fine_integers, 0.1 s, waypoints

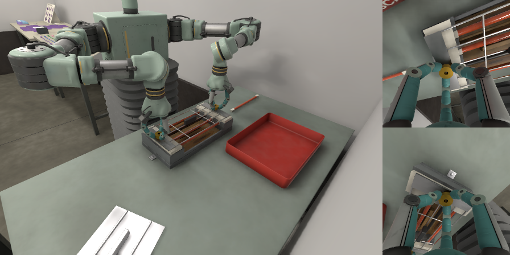R 459 -142 96, 0 -1 -100, -100 -9 0, 22, tips 0 -19 146, 16 8 146, -17 11 147. L 428 169 96, 0 1 -100, 28 -96 0, 22, tips 0 19 146, 17 -8 146, -16 -10 146. Base. Camera 963 -407 525, -63 52 -58, 62 79 3
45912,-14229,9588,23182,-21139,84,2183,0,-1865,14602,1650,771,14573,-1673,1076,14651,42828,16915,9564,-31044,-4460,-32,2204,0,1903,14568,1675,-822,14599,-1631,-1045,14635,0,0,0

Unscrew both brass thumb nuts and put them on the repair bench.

45795,-14037,9593,30073,-8967,44,765,0,130,13527,-868,-399,13027,1019,-477,12910,42796,16897,9639,-26142,-17456,-82,774,0,77,13629,-947,246,13054,727,675,12989,-36,30,1
